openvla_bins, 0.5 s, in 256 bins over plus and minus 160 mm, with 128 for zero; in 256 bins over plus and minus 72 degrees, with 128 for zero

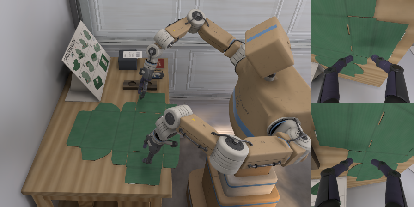R -75 -48 1425, -31 86 39, 18 46 -87, 46, tips 0 -32 146, 0 31 147. L -41 203 1150, -36 52 78, -1 83 -56, 46, tips 0 31 146, 0 -31 147. Base. Camera 1825, 1 -74 -67

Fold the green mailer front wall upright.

128 128 128 128 128 128 93 128 128 128 128 128 128 128 128 128 128 128 128 93 128 128 128 128 128 128 186 173 114
